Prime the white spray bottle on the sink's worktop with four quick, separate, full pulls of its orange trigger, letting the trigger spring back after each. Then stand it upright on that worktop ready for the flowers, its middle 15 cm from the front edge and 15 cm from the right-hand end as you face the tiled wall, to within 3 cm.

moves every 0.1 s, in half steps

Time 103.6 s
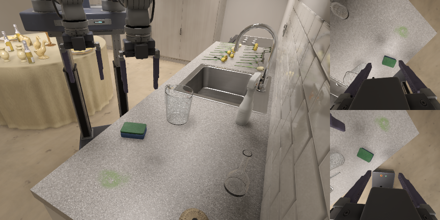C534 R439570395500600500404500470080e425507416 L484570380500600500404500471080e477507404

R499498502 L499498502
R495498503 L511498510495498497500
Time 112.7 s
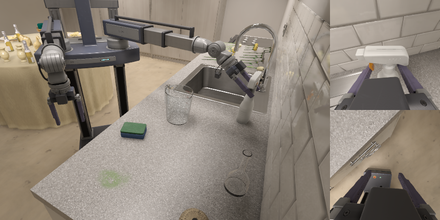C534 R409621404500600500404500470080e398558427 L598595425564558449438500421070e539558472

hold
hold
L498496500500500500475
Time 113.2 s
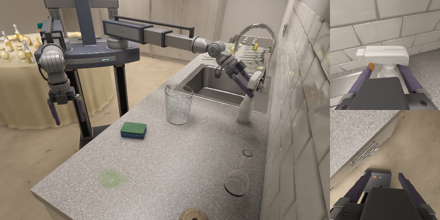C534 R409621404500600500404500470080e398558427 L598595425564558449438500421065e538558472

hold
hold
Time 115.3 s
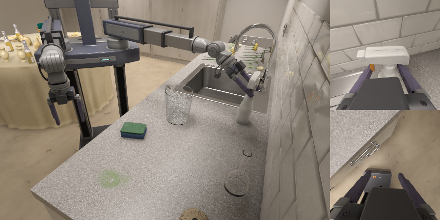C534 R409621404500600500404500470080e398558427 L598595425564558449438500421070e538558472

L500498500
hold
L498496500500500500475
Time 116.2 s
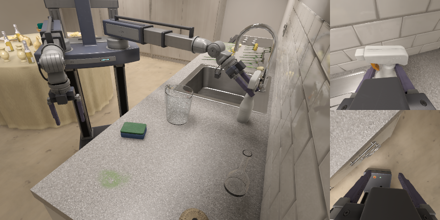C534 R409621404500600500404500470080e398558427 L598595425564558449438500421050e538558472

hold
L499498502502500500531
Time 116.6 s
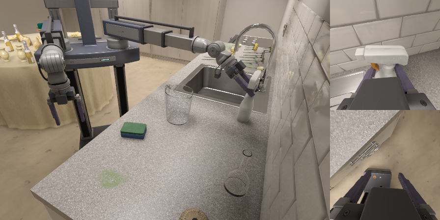C534 R409621404500600500404500470080e398558427 L598595425564558449438499421049e538558472

hold
hold
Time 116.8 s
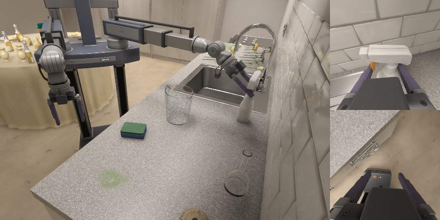C534 R409621404500600500404500470080e398558427 L598595425564558449438499421069e538558472

hold
hold
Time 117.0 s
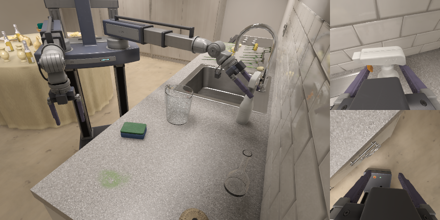C534 R409621404500600500404500470080e398558427 L598595425564558450438500421080e538558472

L498496499
hold
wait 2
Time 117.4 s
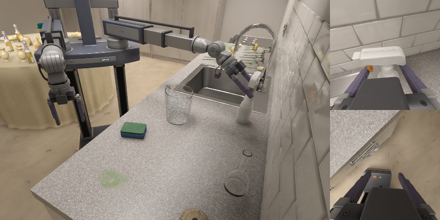C534 R409621404500600500404500470080e398558427 L598595425564558450438500421080e538558472

L501496504
L500496510
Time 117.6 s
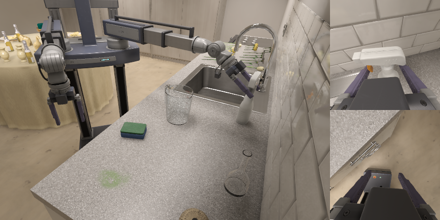C534 R409621404500600500404500470080e398558427 L598595425564558449438500421080e538558472

L484498518
L465498527500498500500
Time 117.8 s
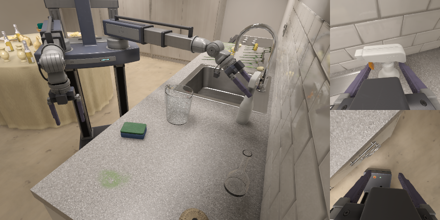C534 R409621404500600500404500470080e398558427 L596595427564558450438500421080e537558474

L458496530500492500500
L462496530500486500490
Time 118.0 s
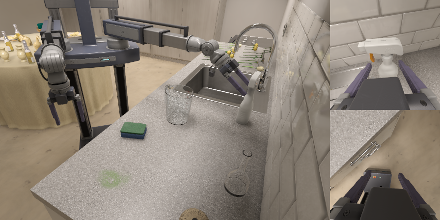C534 R409621404500600500404500470080e398558427 L592595431566558452441500419080e532558476

L473496515
L482498502500496500475
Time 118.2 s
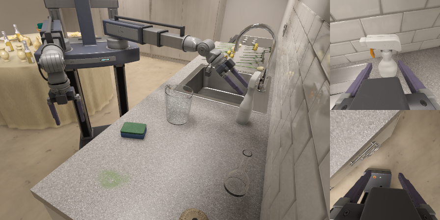C534 R409621404500600500404500470080e398558427 L590595432567558454443500418077e528558477

L488498494
L489498490
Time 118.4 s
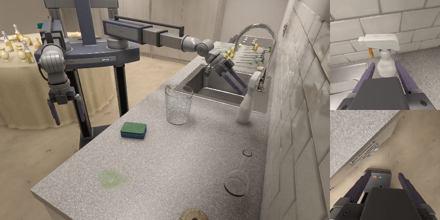C534 R409621404500600500404500470080e398558427 L589595431567558454444500417059e527558476

hold
hold
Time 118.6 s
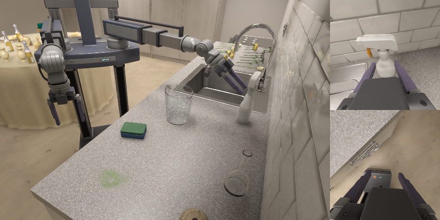C534 R409621404500600500404500470080e398558427 L588595431567558454444500417055e527558475

hold
L498498500500500500485
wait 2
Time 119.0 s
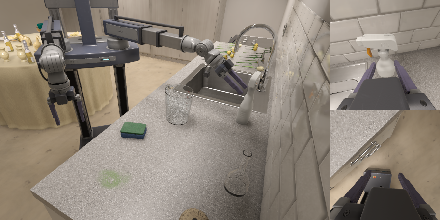C534 R409621404500600500404500470080e398558427 L588595431567558454444500417053e527558475

L500496500
hold
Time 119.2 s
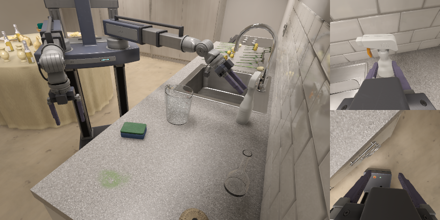C534 R409621404500600500404500470080e398558427 L588595430567558454444500417040e527558475

hold
L507498494
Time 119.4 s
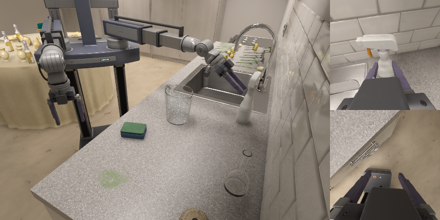C534 R409621404500600500404500470080e398558427 L588595430567558454444500417040e527558475

L523498484
L533498476
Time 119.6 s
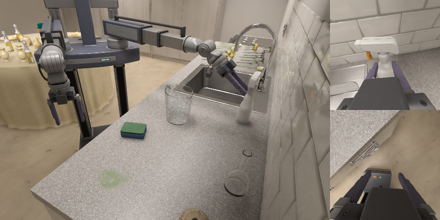C534 R409621404500600500404500470080e398558427 L591595428567558454444500417040e529558474

L537498475
L528496479
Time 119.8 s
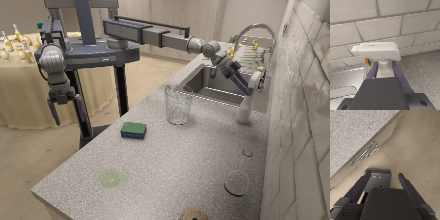C534 R409621404500600500404500470080e398558427 L595595426567558454444500417040e533558471

L518496488
hold
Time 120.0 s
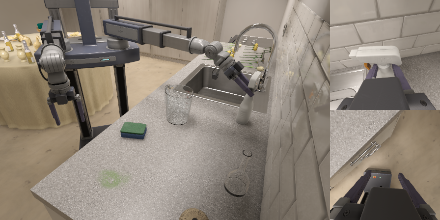C534 R409621404500600500404500470080e398558427 L597595425567558454444500417040e535558469

L500496500
L498496500500500500487
hold
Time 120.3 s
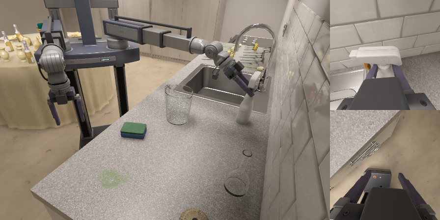C534 R409621404500600500404500470080e398558427 L597595425567558454444500417040e535558469

hold
hold
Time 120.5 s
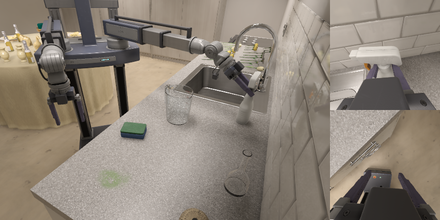C534 R409621404500600500404500470080e398558427 L597595425567558454444500417034e535558469

hold
hold
hold
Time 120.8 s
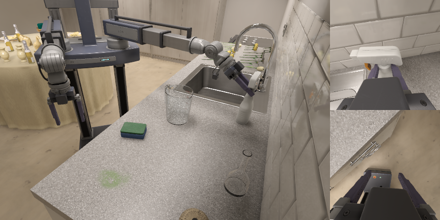C534 R409621404500600500404500470080e398558427 L597595425567558454444500417033e535558469

L495490503499500496492
L489480507496500493500
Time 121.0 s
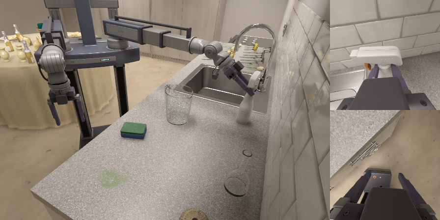C534 R409621404500600500404500470080e398558427 L596594425568556454444500417033e535558470

L482468510491500488500
R499496502 L478462513491500486500
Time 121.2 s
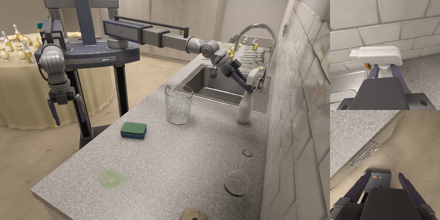C534 R409621404500600500404500470080e398558427 L595591426571552452444500417033e532558472

L484470510493500489500
hold
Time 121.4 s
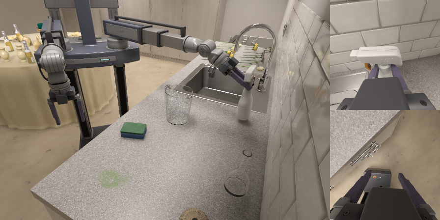C534 R409621405500600500404500470080e398558427 L593589427572548451444500417033e529558474

hold
hold
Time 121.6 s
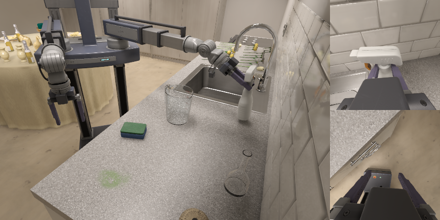C534 R409621404500600500404500470080e398558427 L593589427572548451444500417033e529558474

L482494494500502500500
L466494485500506500500
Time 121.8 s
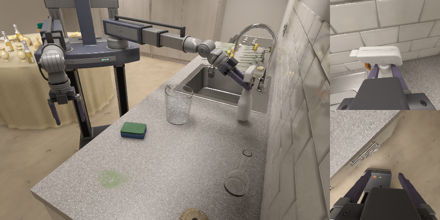C534 R409621405500600500404500470080e398558427 L591589426572548450443500418033e528558473

L447494475498508500500
L433494468498512500500
